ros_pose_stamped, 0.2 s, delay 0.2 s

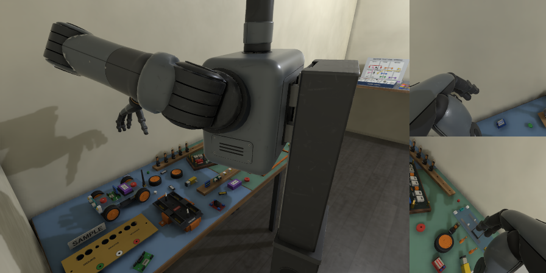R 212 -688 187, 0 0 -100, 100 -2 0, 96, tips 17 -13 122, 29 105 124, 6 106 125, -13 40 67. L 588 -62 267, 0 0 -100, -100 0 0, 96, tips 17 13 122, 29 -106 123, 6 -107 125, -18 -107 121. Base. Camera -131 533 632, 48 -77 -42, -86 -51 -4
right_pose: {position: {x: 0.2122, y: -0.6882, z: 0.1866}, orientation: {x: -0.714, y: -0.700, z: 0.000, w: 0.001}}
right_gripper: {position: 0.0960}
right_thumb: {thumb_x: 0.0168, thumb_y: -0.0126, thumb_z: 0.1219}
right_index: {index_x: 0.0289, index_y: 0.1046, index_z: 0.1238}
right_middle: {middle_x: 0.0056, middle_y: 0.1062, middle_z: 0.1246}
right_ring: {ring_x: -0.0131, ring_y: 0.0403, ring_z: 0.0671}
left_pose: {position: {x: 0.5876, y: -0.0618, z: 0.2669}, orientation: {x: 0.707, y: -0.707, z: 0.000, w: 0.000}}
left_gripper: {position: 0.0960}
left_thumb: {thumb_x: 0.0169, thumb_y: 0.0126, thumb_z: 0.1220}
left_index: {index_x: 0.0291, index_y: -0.1060, index_z: 0.1235}
left_middle: {middle_x: 0.0056, middle_y: -0.1069, middle_z: 0.1246}
left_ring: {ring_x: -0.0180, ring_y: -0.1070, ring_z: 0.1210}
base: {forward: 0.0000, left: 0.0000, turn_left: 0.000}

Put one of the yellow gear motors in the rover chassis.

right_pose: {position: {x: 0.2025, y: -0.6961, z: 0.1614}, orientation: {x: -0.742, y: -0.671, z: 0.000, w: 0.001}}
right_gripper: {position: 0.0650}
right_thumb: {thumb_x: 0.0169, thumb_y: 0.0060, thumb_z: 0.1235}
right_index: {index_x: 0.0271, index_y: 0.0849, index_z: 0.1248}
right_middle: {middle_x: 0.0056, middle_y: 0.0859, middle_z: 0.1246}
right_ring: {ring_x: -0.0131, ring_y: 0.0403, ring_z: 0.0666}
left_pose: {position: {x: 0.5876, y: -0.0620, z: 0.2669}, orientation: {x: 0.707, y: -0.707, z: 0.000, w: 0.000}}
